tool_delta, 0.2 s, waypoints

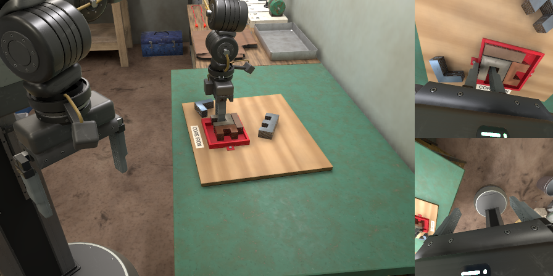R -174 347 374, 0 100 0, -68 0 -73, 110. L 34 554 882, 0 100 0, 17 0 -98, 24. Base. Camera 599, 0 58 81, 100 1 0

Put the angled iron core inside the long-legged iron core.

R500501500 L497498485500500498500 B500500500
